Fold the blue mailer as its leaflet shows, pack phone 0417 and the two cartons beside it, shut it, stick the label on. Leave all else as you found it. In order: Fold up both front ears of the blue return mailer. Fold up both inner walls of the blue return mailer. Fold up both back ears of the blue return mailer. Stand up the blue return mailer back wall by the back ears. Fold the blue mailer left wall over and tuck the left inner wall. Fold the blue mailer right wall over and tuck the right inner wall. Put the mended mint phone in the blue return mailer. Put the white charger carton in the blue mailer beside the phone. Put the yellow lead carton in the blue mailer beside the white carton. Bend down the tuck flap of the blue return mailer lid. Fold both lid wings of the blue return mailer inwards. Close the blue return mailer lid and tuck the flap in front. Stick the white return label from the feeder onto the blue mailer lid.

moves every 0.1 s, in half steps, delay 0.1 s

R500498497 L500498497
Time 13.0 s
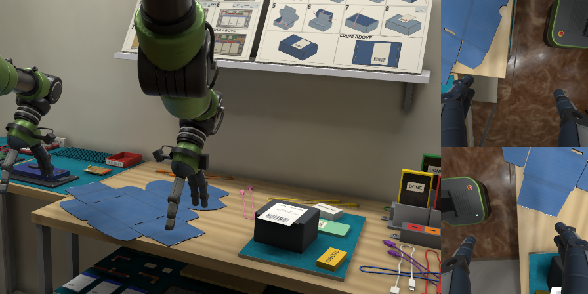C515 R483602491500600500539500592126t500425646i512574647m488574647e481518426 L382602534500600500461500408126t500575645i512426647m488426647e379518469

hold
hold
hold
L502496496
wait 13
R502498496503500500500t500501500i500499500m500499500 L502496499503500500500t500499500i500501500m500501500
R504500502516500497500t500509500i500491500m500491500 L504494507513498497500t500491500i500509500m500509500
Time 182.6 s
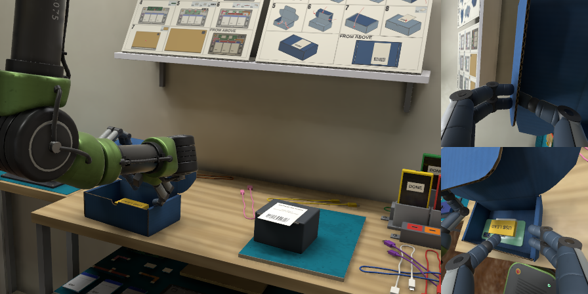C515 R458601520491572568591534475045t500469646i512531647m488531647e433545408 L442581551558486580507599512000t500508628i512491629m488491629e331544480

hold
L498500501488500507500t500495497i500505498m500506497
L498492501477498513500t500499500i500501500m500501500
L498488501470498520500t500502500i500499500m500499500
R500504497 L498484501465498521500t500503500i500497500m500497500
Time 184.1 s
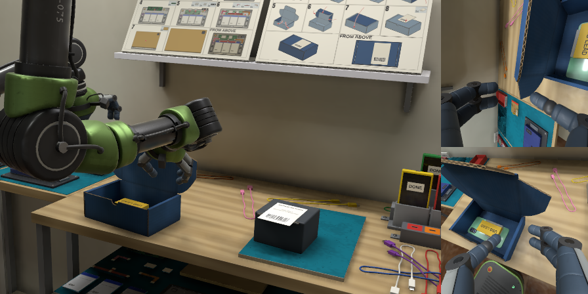C515 R471588518499573568600502499045t500469646i512531647m488531647e434546412 L427573560547567558469574440046t500531629i512469630m488469630e346546481

R546464522502458442500 L492532535452470467500
R543466527501462448500 L505538532451466460500
R541474544501472460500 L511542530452464457500
R535486559500482474500 L513542525453466458500
R521504560500492487500 L519544513462474466500
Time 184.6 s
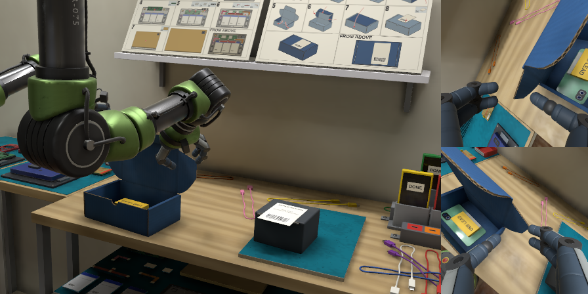C515 R481582525508571570591466525045t500469646i512531647m488531647e441547420 L427580568553572544501552414046t500531629i512469630m488469630e352547485

R503518554 L524544501475482476500
R485532538 L531546487
R473538524 L532544479
R476530512 L525530480499500498500
R485516504
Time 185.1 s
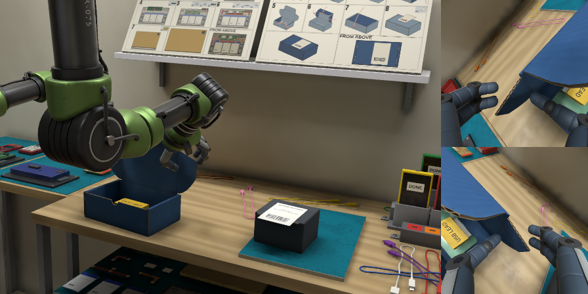C515 R480587535509571570589463527045t500469646i512531647m488531647e446547427 L432590567558571540516537409046t500531629i512469630m488469630e353547487

hold
hold
L500500500
hold
R500496500500510510500t500509500i500491500m500491500 L500496500492488496500t500492500i500508500m500508500
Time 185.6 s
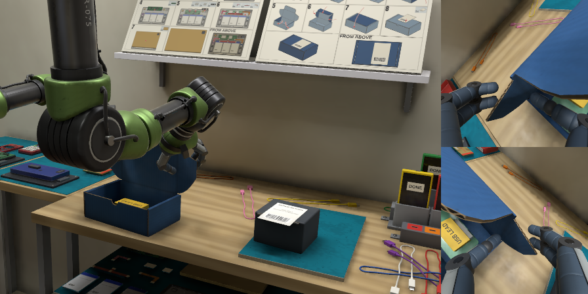C515 R479588535509571570589463527045t500469646i512531647m488531647e446547427 L434591566559571539516537409046t500531629i512469630m488469630e353547487

R500490503497528528500t500504499i500496499m500497499 L500490503473468489500t500489500i500512500m500512500
R502486506496544542500t500515496i500488497m500489498 L499486506458452483500t500495500i500505501m500505501
R502482509495552551500t500506500i500494500m500495500 L501484507449442479500t500494497i500504499m500504499
R501484504495552548500t500503501 L498486504454444481500t500497500i500503500m500503500
R499488496496548539500t500498501i500501501m500500501 L493488498463452484500t500496499i500503499m500503499
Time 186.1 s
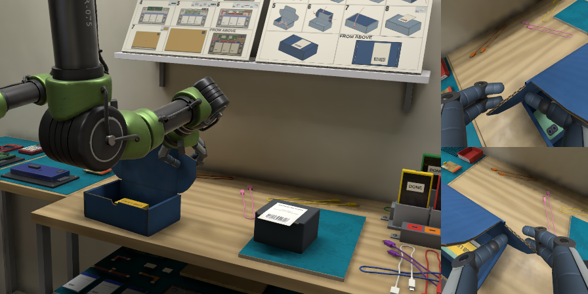C515 R480587536509574566598481508024t500480644i512521646m488522646e446547428 L434590567555574538539517410029t500523629i512477631m488477631e353547487

R498492488498544530500t500510496i500493497m500492497 L489490493473460489500t500497499m500503499
R497494484500542526500t500516493i500489495m500488495 L487492490480464491500t500496498i500503499m500504498
R495494484500544526500t500512495i500492497m500490497 L486494489480460491500t500495498m500505498
R493494485501548530500t500510496i500495498m500491497 L487496485477454488500i500503499
R487494485501552530500i500498500 L492496481475448485500t500494497i500503499
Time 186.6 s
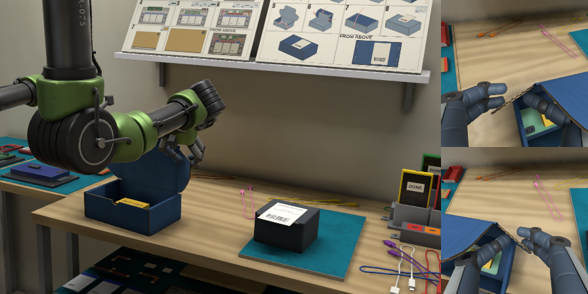C515 R479585535511578561596508472012t500486642i512512643m488517645e443547423 L432588566550578538568492427023t500521629i512481629m488480630e351547483

R484494487503552529500t500509498i500497500m500491498 L495496478475448485500t500493497m500504499
R478494489502544522500t500507498i500498500m500493498 L500496474480458488500t500493497i500503499m500504498
R471496493500528510500t500506499i500500501m500493499 L504498471491472495500m500505498
R466498497498514501500t500503500i500502502m500495499 L512498467497486500500t500495498i500503499
R462498500t500500501i500503502m500496500 L519500466501494504500t500499501i500501501m500504499
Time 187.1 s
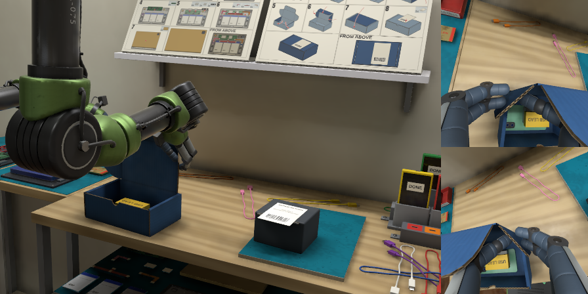C515 R476584533517580558581522446009t500488643i512510643m488517645e439546416 L431588562544580540585478452015t500515626i512485628m488481630e346546475

R461498506497502497500i500503502 L524498470t500507504i500496503m500500501
R461500509496500498500t500490503i500508502m500502501 L526500471502500506500
R468500508496500498500 L522500477m500500501
Ri500505501
Ri500502500 L506498492i500499500m500502499
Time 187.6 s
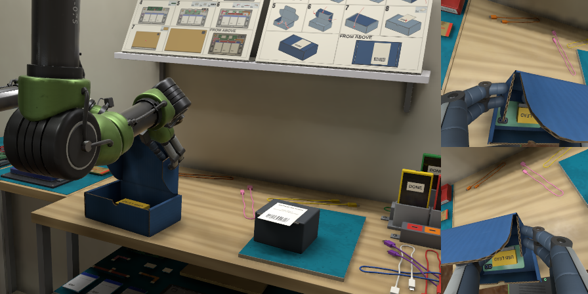C515 R468584534519581555580519444022t500481645i512520647m488521647e439546413 L436588556540581542587481454023t500520629i512482631m488479632e343546475

Rm500498499 Lm500503499
Ri500499500m500497499
Ri500498500m500496499 Lm500503498
Rt500504500i500499500m500497499 L499498498t500496500m500502499
Rt500505500m500498499 Lt500495500
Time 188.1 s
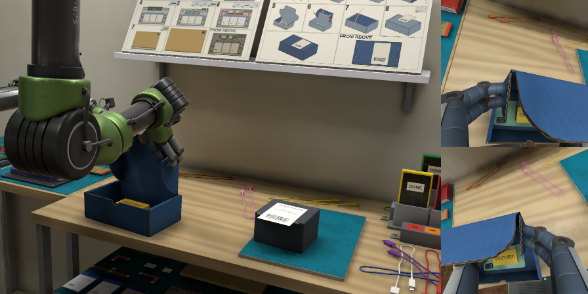C515 R468584534519581555581519444025t500480646i512521647m488522647e439546413 L437588556540581542587481454023t500520630i512480631m488479631e343546475

R500500497499498498500t500505500 L497498500498500501500t500495500m500501499
R502500496t500505500 Lt500495500
R503500497497498500500t500505500m500499500 L497498500500500503500t500495500
R502500496498498501500t500505500 L497500500t500495500
R502500496498496501500t500505500 Lt500495500m500501499
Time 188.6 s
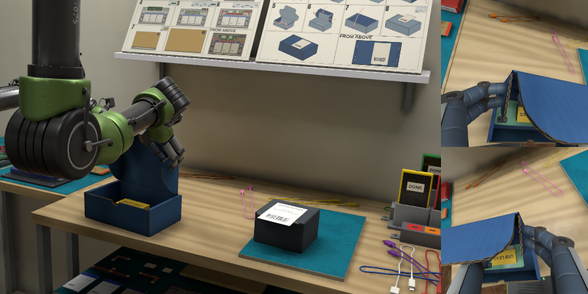C515 R468585534519582554581518444017t500487646i512521647m488522647e439546414 L436588556539582542587482454016t500512630i512480631m488478631e343546475

R499500493502496499500t500505500 L495500497503498500500t500495500
R497502490506496495500t500505500 L494500492506500498500t500495500
R491508479518496490500t500503498i500496499m500495499 L489506483517500489500t500499499i500502499m500503499
R483514470530496486500t500507495i500491497m500490497 L486510473526502481500t500497496i500505497m500506497
R478520464537496482500t500512492i500487495m500486495 L481516467534502475500t500494494i500508496m500509496
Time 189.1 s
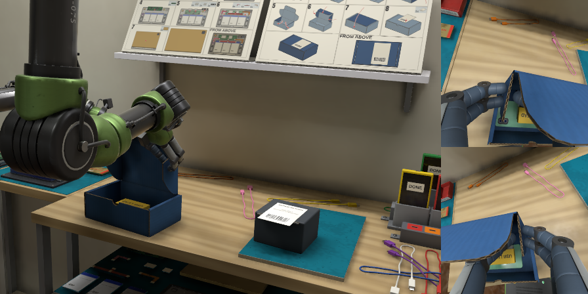C515 R468585532520578559583518448009t500494645i512520647m488521647e438546412 L435589555542578546586481453010t500507629i512481630m488478631e341545473

R477524462540498480500t500511493i500488495m500487495 L479518465538504474500t500493494i500508496m500509496
R479528465542498479500t500509496i500489497 L481522467538504474500t500494496i500507497m500508497
R482532466540496480500m500491497 L483524470537504475500t500496498i500507498m500506498
R486530473536496484500 L485524476532502479500
R491526479528498487500t500508496 L489522480527502483500
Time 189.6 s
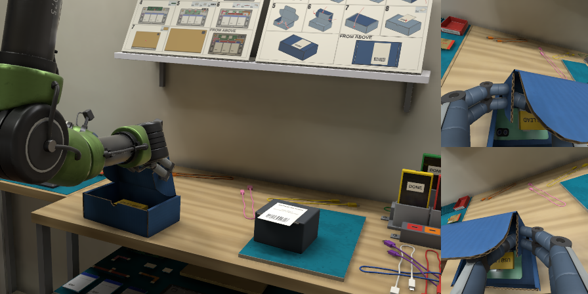C515 R464590525528555579587520456000t500499642i512516645m488516645e433542397 L432592549556555562581479446001t500503625i512484629m488484629e332541463

R493524485524498488500 L493520485521502485500t500495498i500507498m500506498
R493522488522498489500 L494518487520502486500
R492522491521496491500 L495518488518502488500
R494522492520496489500 L497520490518502488500t500495497i500507498
R494524492520496489500 L497520490518504488500
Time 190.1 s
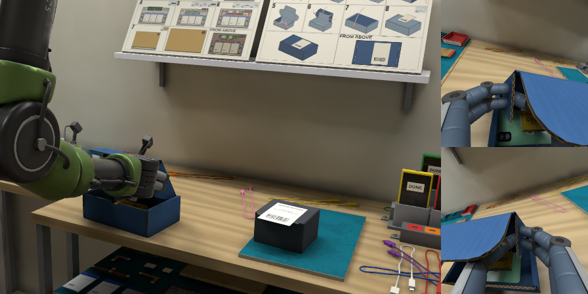C515 R462593522530539587589520460000t500499642i512516645m488516645e431541393 L430595546561540569579480442001t500502626i512485629m488484630e329540461

R494526492521496488500 L498522491520504486500
R492532491525496487500 L497526490524506483500
R492536491531496485500 L497530490530504480500
R495532491527496486500 L496526493527504483500
R499522496521498491500 L499518496518502488500
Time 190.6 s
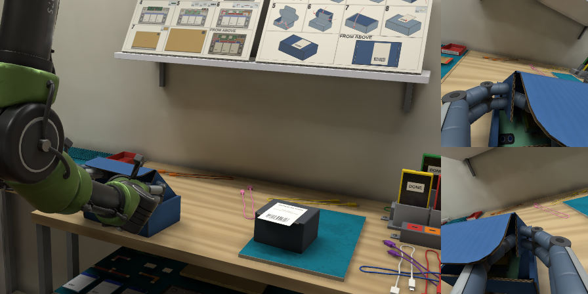C515 R460599519531519593592517466000t500499642i512516645m488516645e432542396 L428599543566519573575483436001t500502626i512484629m488484630e330541463

hold
Lt500494496i500508497m500508496
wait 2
Lt500496497i500506498m500506497
Lt500499499i500502499m500502499
Lt500501500i500499500m500499500
Lt500502500i500498500m500498500
L503500500t500503500i500496500m500496500
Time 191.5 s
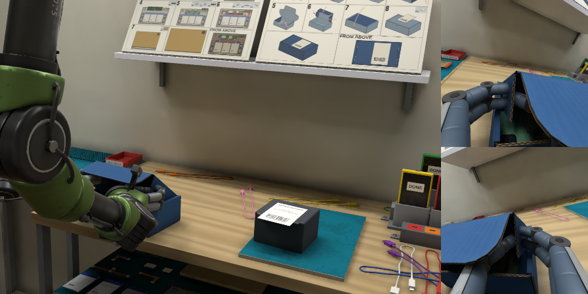C515 R460601518532511594593516467000t500499642i512515645m488516645e433543399 L428601543567512574574484435002t500503626i512484629m488483630e332542465

Lt500505500i500496500m500496500
Lt500519502i500486500m500487500
Lt500520503i500488501m500485500
Lt500517502i500493501m500485500
Lt500508501i500500501m500496500
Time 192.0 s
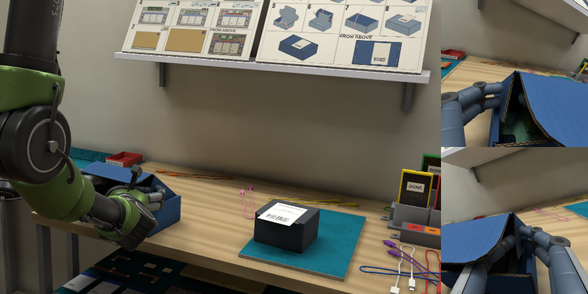C515 R461601519532511594593516467000t500499642i512515645m488516645e433543399 L428601543567512573574484435022t500514627i512476630m488474630e333542465

L499500498i500503500m500504500
L491500492501498504500m500509500
L480502482502494512500t500501500
L466502468504490520500
L454504460503486529500
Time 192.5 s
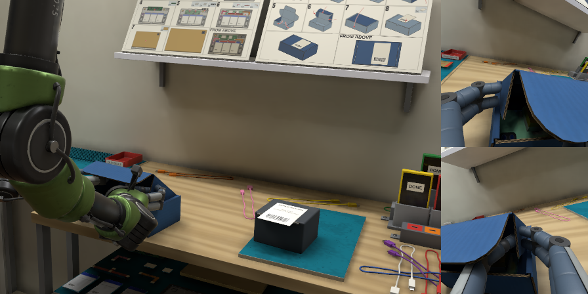C515 R461601519532511594593516467000t500499642i512515645m488516645e433543399 L427601542566513574575485436036t500526629i512474630m488472630e331541464

L452504472496484529500
L454504491489484527500
L458502509483482524500
L460500517481482524500
L464498519481484524500
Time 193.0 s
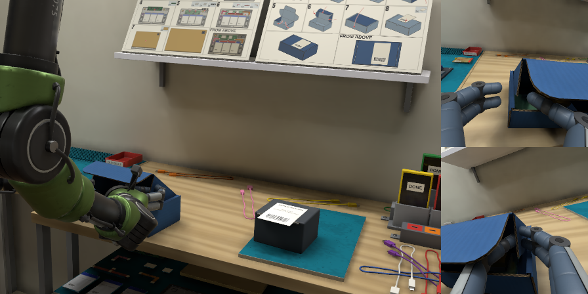C515 R460601519531511594593516467000t500499642i512515645m488516645e433543399 L417602538554528579583499444036t500527629i512474630m488474630e319536459

L465494521481488524500
L467492522479490525500
L468492521480492526500
L474490516482498528500
L480484511484506528500
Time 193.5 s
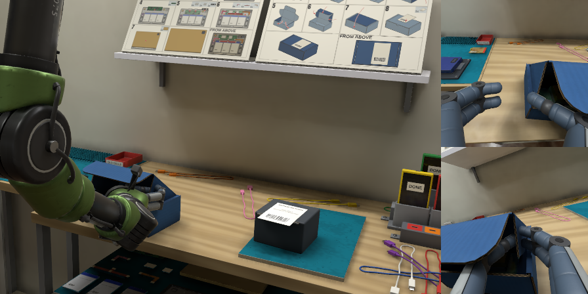C515 R460601519531511594593516467000t500499642i512515645m488516645e433543399 L410601542540548578587506451036t500527629i512474630m488474630e319534452

L484478505486512530500
L485476504485518533500
L488466502482526541500
L492454499480536548500
L500446497483544552500
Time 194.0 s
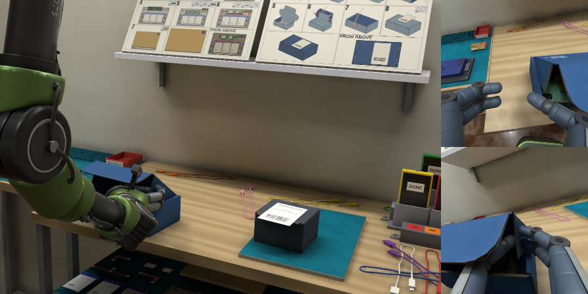C515 R460601519531511594593516467000t500499642i512515645m488516645e433543399 L407597543535564568579519442036t500527629i512474630m488474630e325534448

L514442491489552550500
L537440485499558540500
L559440477506566529500
L578444472512570521500
L590448468518574519500
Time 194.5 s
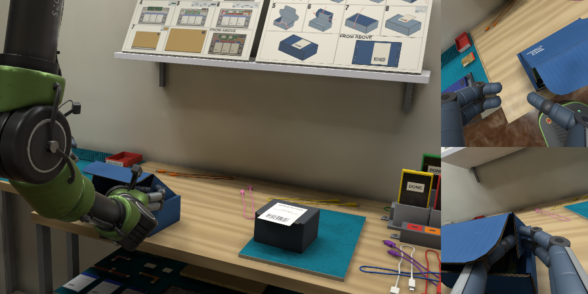C515 R461601519531511594593516467000t500499642i512515645m488516645e433543399 L411586540534578552543537417036t500527629i512474630m488474630e330540459

L596460463521572519500
L598474456525572521500
L599492450527568524500
L598506446529564526500
L588520449526556525500
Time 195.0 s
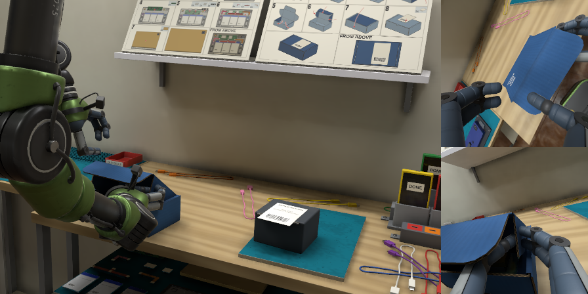C515 R461601519531511594593516467000t500499642i512515645m488516645e433543399 L431578532547577543491553416036t500527629i512474630m488474630e337545476

L573530456522546523500
L548540474511530517500
L525544490503516510500
L507534499498506504500
hold
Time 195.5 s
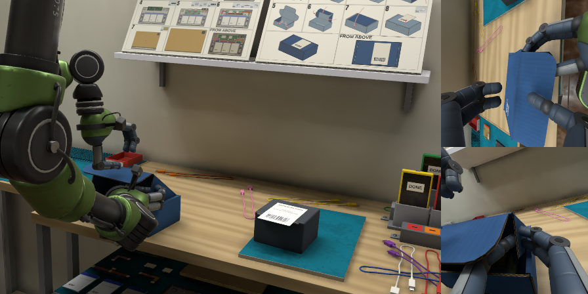C515 R461601519531511594593516467000t500499642i512514645m488516645e433543399 L445583524548578540460560431036t500527629i512474630m488474630e347547485

L498506501
hold
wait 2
Rt500505498i500496499m500495499 Lt500500501
Rt500501500i500499500m500499500
Rt500498500i500501500m500501500 Lt500501501
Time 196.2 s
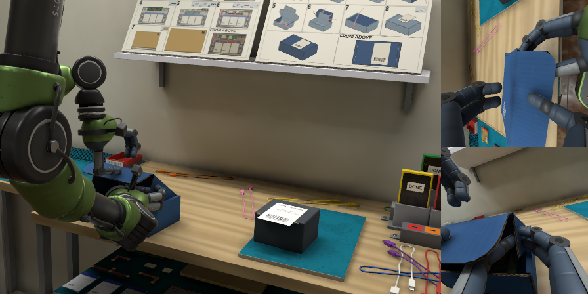C515 R461601519531511594593516467000t500499642i512515645m488517646e433543399 L446587524548579539458559431036t500527629i512474630m488474630e347547485

Rt500497500i500503500m500503500
Rt500497500i500503500
Rt500498500m500502500
hold
hold
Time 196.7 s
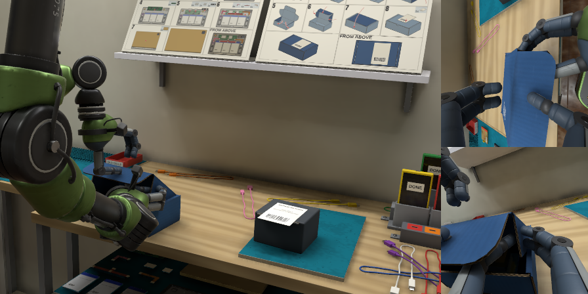C515 R461601519531512594593516467007t500495642i512518646m488521646e433543399 L446587524548579539458559431036t500527630i512474630m488474630e347547485

R496498495499500498500m500500499
R496498485495500497500
R492498468489500493500m500499499
R488498448483500488500
R496496436476502489500t500492501i500499500m500499500
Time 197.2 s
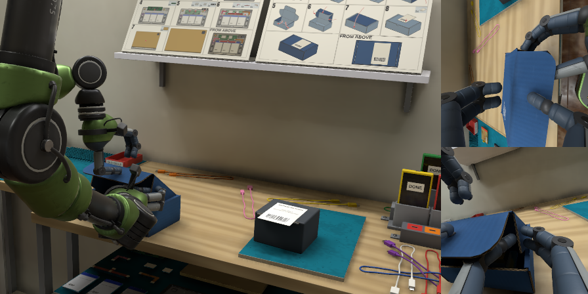C515 R460601516531514594593513467008t500495642i512519646m488521645e432542397 L446587524548579539458559431036t500527630i512474630m488474630e347547485

R516494435465506498500t500490502i500498500m500498501
R535494445459510507500t500490502m500496501
R543494465459512513500t500493502i500499501
R545496479463510515500
R544496487466510515500
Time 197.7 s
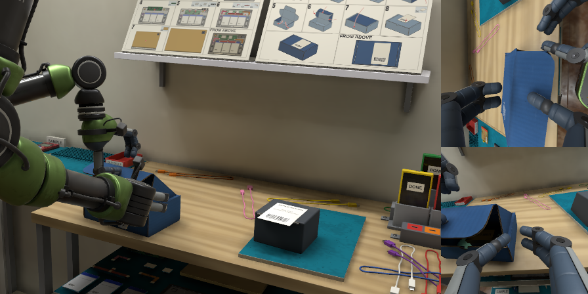C515 R465600505535538586592505460016t500484645i512517646m488518646e420537388 L445587524548579539458559431036t500527630i512474630m488474630e347547485

R542496494466508515500
R539496507467506517500
R535496518466504518500t500499500
R534496526467502519500 Lt500500499
R538494536461502522500
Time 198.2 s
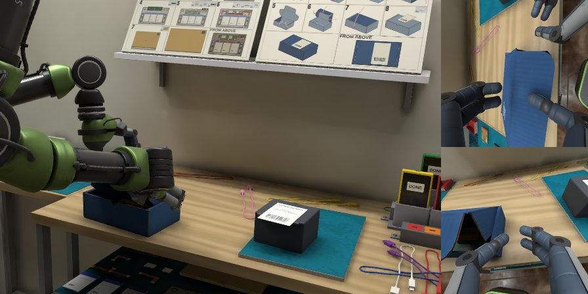C515 R473600505532561572589505455018t500482645i512517647m488517646e419538393 L445587524548579539458559431037t500527630i512474630m488474630e347547485

R547494552452500529500
R557496570444500536500 Lt500501500
R561500584442498540500
R560506596445498543500 Lt500501501
R557512608450498546500
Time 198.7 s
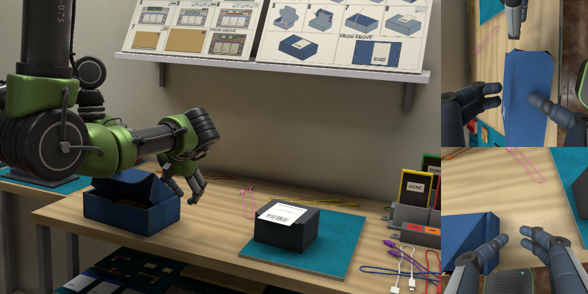C515 R483601518515588545588510453018t500482645i512517647m488517646e435546413 L445587524548579539458559431036t500527629i512474630m488474630e347547485

R547514611456496544500
R532516611462496542500
R504516603469496535500
R474516591477498526500
R440516578486498517500
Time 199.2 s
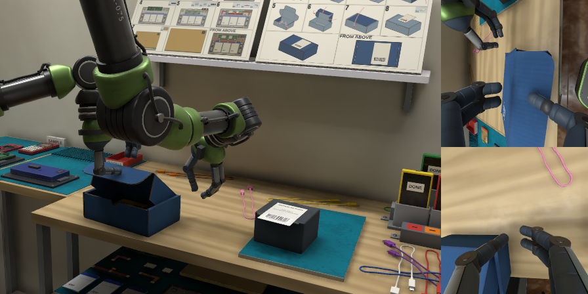C515 R490605540485597517584522451018t500482645i512517647m488517646e462541449 L446587525547579539458559431037t500528629i512474630m488474630e347547485

R412518567492500509500
R393518556
R386518550
R390516539 Lt500500501
R400514523
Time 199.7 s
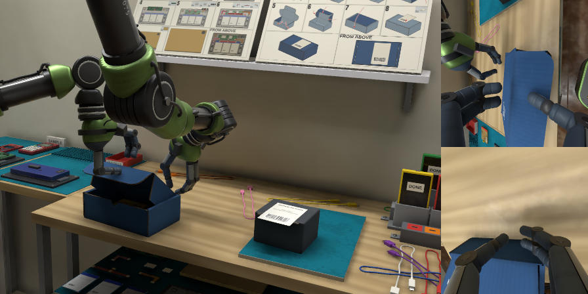C515 R471609554480597512583524450018t500482645i512517647m488517646e462537462 L445587524548579539458559431037t500528629i512474630m488474630e347547485

R425510510
R457506501
Lt500499500
R496500498
hold
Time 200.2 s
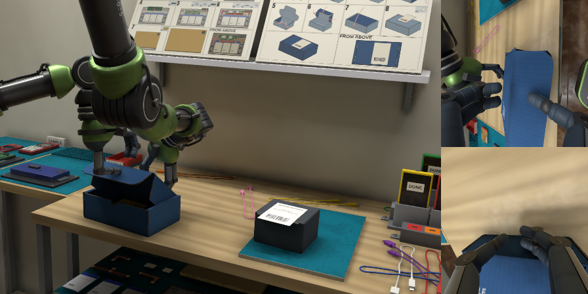C515 R459611556480597512583524450018t500482645i512517647m488517646e457538462 L445587524548579539458559431036t500527630i512474630m488474630e347547485

hold
R496498495 L498514507496500501500
R492498494 L497528515491502505500t500501499
R491498492500502500500 L499540521488502507500
R492498494 L504546520488500507500
R493500495 L507550518492500506500t500502501
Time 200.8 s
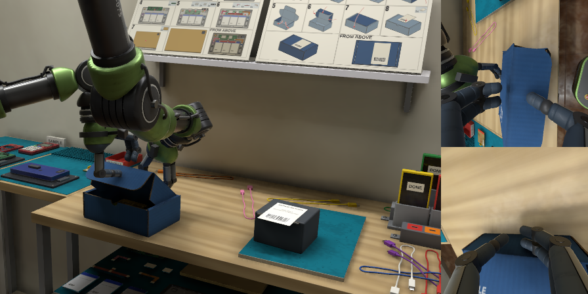C515 R458611555480597513583524450018t500482645i512517647m488517646e456538461 L445590526547581536457556429035t500526629i512474630m488474630e349547485

L507550512497500503500
L503550503511500494500
Rm500500501 L496544495521500488500
L493536488515500490500t500500501
L490524485502500499500
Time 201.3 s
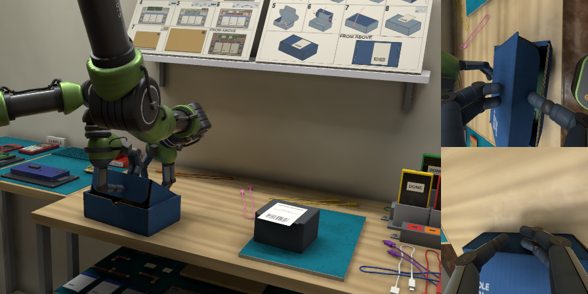C515 R458611555480597513583524449018t500482645i512517647m488518646e456539460 L446601528546581536457556429037t500528629i512474630m488474630e349547485

Rm500499500 L490520485484500508500t500497499i500502500m500503500
Rm500498500 L490520485473500517500t500495498i500503499
L489530483470500517500m500505499
Rm500498499 L489538483474500516500t500498499
L490538485482500510500t500502501i500498501m500502500
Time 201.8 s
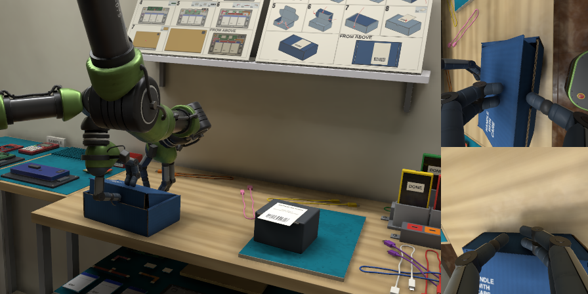C515 R458611555480597512583524449018t500482645i512517647m488517647e456539460 L444606526542586529454547425034t500525628i512476630m488472631e351547486

L493534488m500503500
L492528491t500508505
Lt500511507
Lt500515509m500504500
Lt500518510
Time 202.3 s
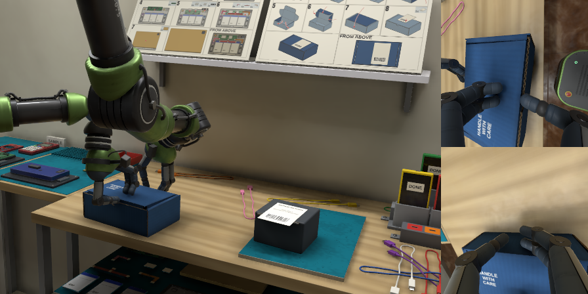C515 R457611555480597513583524449018t500482645i512517647m488517646e456539460 L444610524538590522452540422026t500516623i512474631m488472631e354547487

Lt500520510m500505499
Lt500523511m500505499
Lt500525511m500505499
Lt500527512
L496516498t500536510i500494500m500496500
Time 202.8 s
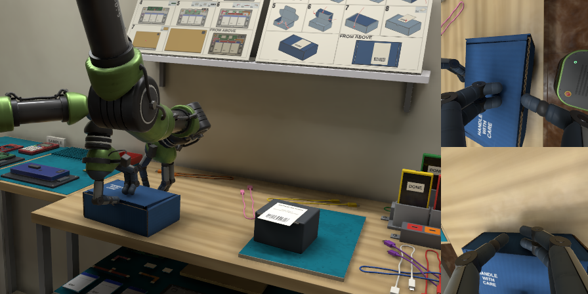C515 R457611555480597513583524449018t500482645i512517647m488517646e456539460 L444609524538590522452539421026t500518624i512474631m488475630e354547487

L496510498t500538509m500494500
L496504498t500538508m500493500
Rm500501500 L496502498t500533506m500495500
L499508498
L499518498t500519502i500499500m500495502
